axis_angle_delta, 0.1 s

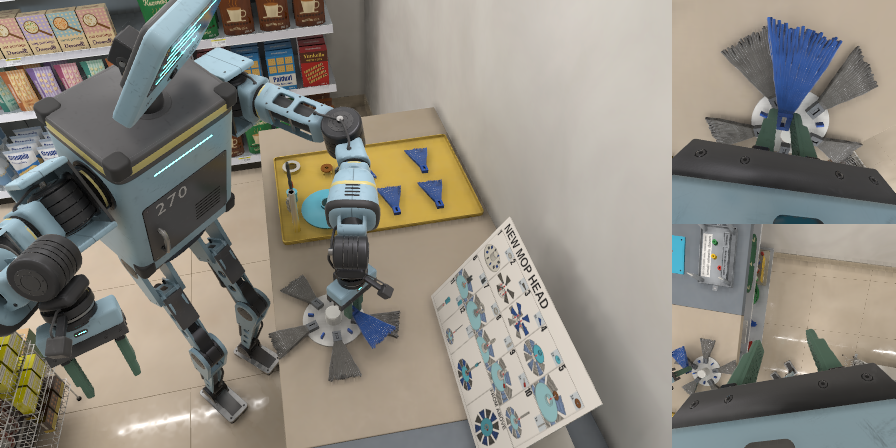R 437 -423 356, 32 -14 -94, -39 -92 0, 60. L 551 42 68, -1 0 -100, -16 -99 0, 19. Base. Camera 966 -489 1073, -44 53 -73, 80 60 -5

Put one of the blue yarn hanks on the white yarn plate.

right position: 0.0 0.0 0.0
left position: 1.1 -2.4 -1.2; rotation: -0.07 -0.48 0.87 1.7; gripper: 1.1
base: 0.0 0.0 0.0
